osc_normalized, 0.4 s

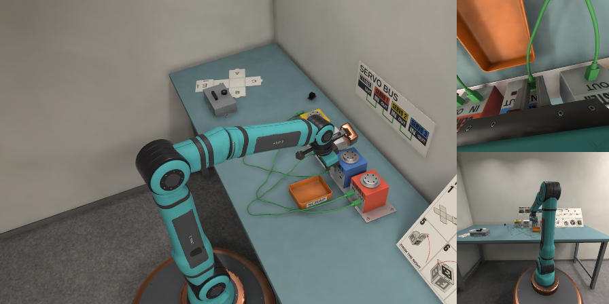R 613 37 859, 25 -2 -97, 10 99 0, 14. Base. Camera -64 -803 2000, 24 68 -69, 89 -44 -12

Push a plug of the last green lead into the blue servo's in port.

[-0.009, 0.004, -0.001, 0.000, 0.000, 0.000, 1.00, 0.000, 0.000, 0.000]
